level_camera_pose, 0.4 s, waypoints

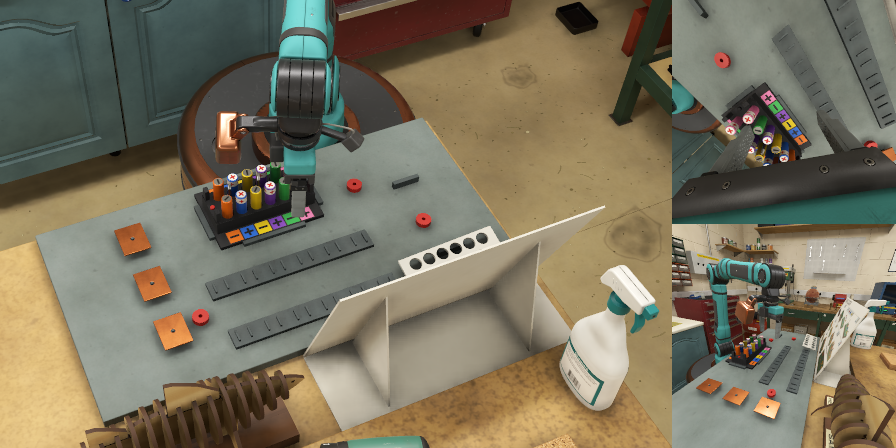R -3 1278 1140, -1 100 3, 5 4 -100, 88. Base. Camera 1411, 4 77 64, 100 -5 0
R499819535499600503505504400088 B500500500

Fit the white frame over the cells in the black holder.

R541825521498600506535507406088
